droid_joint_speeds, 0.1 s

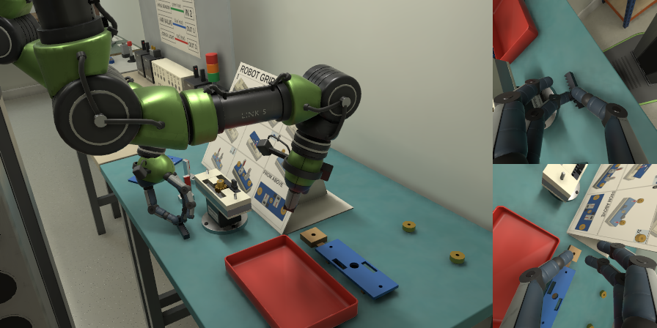R joints -2 -4 93 3 -109 -50, 408 -130 131, 10 54 -84, 67 59 46, 26, tips 0 -11 146, 12 41 147, -12 22 146. L joints -28 -27 93 20 -82 -18, 206 50 36, 18 -56 -81, -81 39 -44, 12, tips 0 4 143, 12 -40 147, -12 -11 147. Torso joints 831. Base. Camera 88 -821 584, 28 85 -45, 93 -35 -7

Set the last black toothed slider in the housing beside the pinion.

[0.00, 0.00, 0.00, 0.00, 0.00, 0.00, 0.80, 0.000, 0.000, 0.000, 0.000, 0.000, 0.000, 0.000, 0.000, 0.000, 0.12, -0.13, 0.69, 0.05, -0.71, 0.20, 1.00, 0.000, 0.000, 0.000, 0.000, 0.000, 0.000, 0.000, 0.000, 0.000, 0.000, 0.000, 0.000, 0.00]
